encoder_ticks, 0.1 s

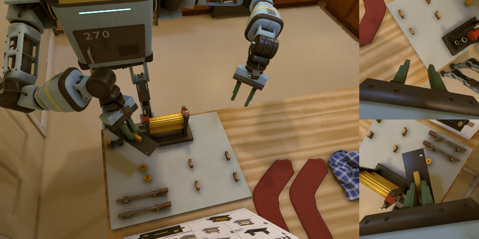R joints 81 15 -63 102 -127 91 31, 500 20 174, 31 28 -91, 68 -74 0, 12. L joints 87 89 -73 110 -81 62 -26, 437 435 179, 29 -30 -91, -71 -71 1, 44. Torso joints 463. Base. Camera 971 38 872, -57 17 -80, 24 97 4
2975,2218,1326,3210,597,3086,2398,12,3039,3056,1215,3305,1121,2759,1752,44,463,0,0,2048

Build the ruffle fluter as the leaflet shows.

2996,2201,1330,3210,647,3081,2323,0,3038,3057,1215,3306,1121,2759,1752,44,463,0,0,2048
